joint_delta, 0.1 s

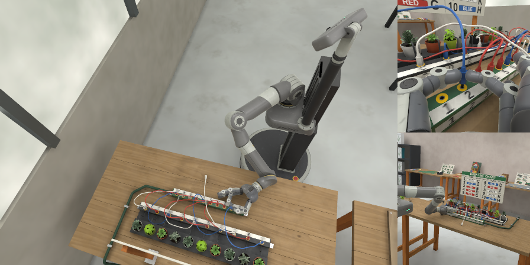R joints -44 87 49 105 38 -115 79, 244 690 73, 61 79 -6, 79 -61 0, 5, tips 0 -16 158, 30 95 176, 0 12 161, -30 95 176. Torso joints 787. Base. Camera 185 1044 1547, 22 -45 -86, -95 -29 -9

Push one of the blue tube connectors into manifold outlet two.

R497506496493496502502495t500516490i500500500m500474481r500500500 B500500500
